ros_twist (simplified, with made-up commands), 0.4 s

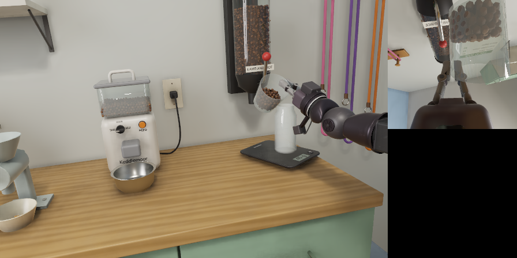R 426 615 267, 49 78 40, -83 55 -5, 6. Camera -370 373 378, 79 56 -27, 56 -83 -8

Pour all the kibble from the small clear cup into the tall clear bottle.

twist: {linear: {x: 0.216, y: -0.071, z: 0.035}, angular: {x: 0.06, y: -0.27, z: -0.35}}
gripper: {position: 0.000}
